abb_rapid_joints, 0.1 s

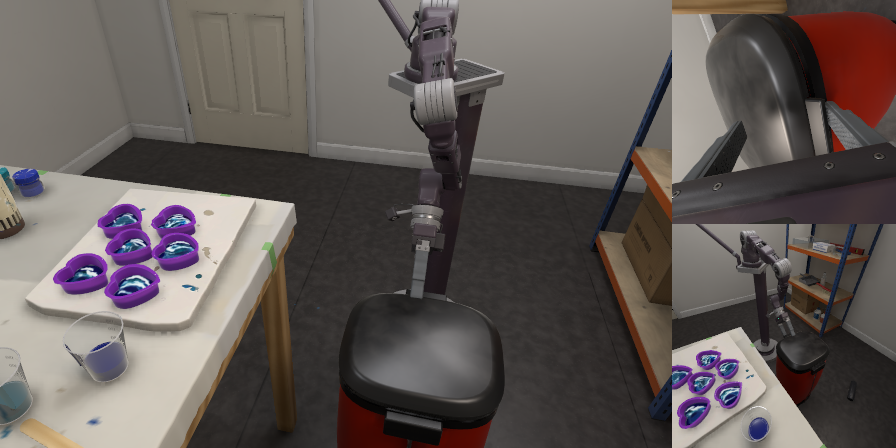R joints -48 99 15 112 11 -79 77, 369 310 643, 51 52 -68, -48 -48 -73, 98. Camera 888 811 1331, -43 -69 -58, -85 53 0
MoveAbsJ [-47.6,99.3,15.5,111.7,10.5,-79.3,76.8], vmax, fine, tool0;
g_MoveTo 98.2;

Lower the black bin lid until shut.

MoveAbsJ [-47.6,99.4,15.5,111.1,10.7,-78.4,76.5], vmax, fine, tool0;
g_MoveTo 98.0;
